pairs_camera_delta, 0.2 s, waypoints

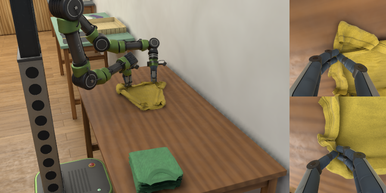R -114 -80 2108, 2 77 63, 45 56 -70, 0, tips 0 -8 146, 12 4 148, -12 4 147. L 61 -105 2176, 3 90 43, 0 43 -90, 0, tips 0 5 147, 12 -5 148, -12 -7 147. Base. Camera 876, -3 -90 -43

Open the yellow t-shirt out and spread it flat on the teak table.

R: position x=-16 y=+2 z=+0 rotation rx=-0.8 ry=-1.4 rz=-0.6 grip=+1 thumb thumb_x=+0 thumb_y=+16 thumb_z=-8 index index_x=+0 index_y=-14 index_z=-6 middle middle_x=+0 middle_y=-13 middle_z=-6 | L: position x=+0 y=-1 z=+1 rotation rx=+0.0 ry=+0.9 rz=+0.5 thumb thumb_x=+0 thumb_y=-18 thumb_z=-10 index index_x=+0 index_y=+13 index_z=-6 middle middle_x=+0 middle_y=+14 middle_z=-7 | base forward=+0 left=+0 turn_left=+0.0
